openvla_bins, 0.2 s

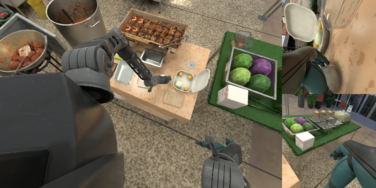R 289 192 451, 2 8 100, 100 -4 -1, 96, tips 15 -12 123, 21 106 124, 4 106 125, -13 107 122. L 185 -132 985, 8 -35 93, -99 -10 5, 87, tips 15 5 124, 21 -98 125, 4 -98 125, -13 -98 122. Base. Camera 890, 0 -36 -93

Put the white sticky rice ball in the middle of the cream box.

128 128 128 128 128 128 255 128 128 128 128 128 128 128 128 128 128 128 128 128 128 128 128 128 128 221 128 123 128 129 133 128 128 132 128 128 133 128 128 128 128
